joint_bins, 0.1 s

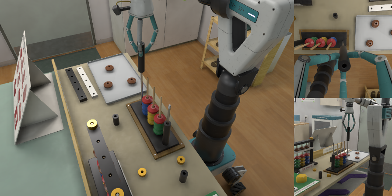R joints 104 55 -82 128 -75 101 14, 334 -167 310, 1 -2 -100, -50 -87 2, 20, tips 0 -15 199, 16 9 199, -14 9 199. Torso joints 363. Base. Camera 607 465 765, -30 -63 -71, -91 42 0

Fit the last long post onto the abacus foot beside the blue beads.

120 129 124 131 117 122 128 8 128 128 128 128 128 128 128 128 128 128 128 128 128
